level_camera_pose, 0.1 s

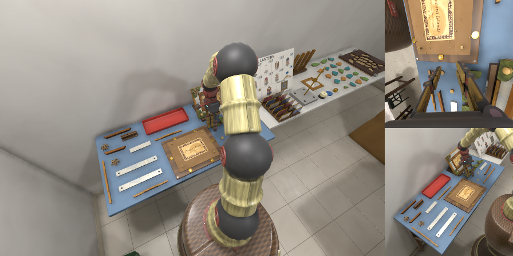R 124 810 590, 13 95 -29, -41 32 85, 43. Base. Camera 896, 0 81 58, 100 0 0
R531702398513595471459532585043 B500500500

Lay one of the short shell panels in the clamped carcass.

R545703404510597478458524587043
